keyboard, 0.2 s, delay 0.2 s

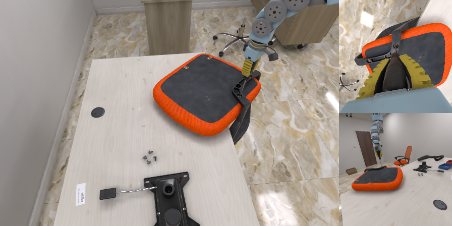R 334 611 714, 0 100 0, -71 0 -70, 17. Base. Camera 854, -1 78 63, 100 2 0

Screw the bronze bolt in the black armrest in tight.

> d1 w1 e11 x13
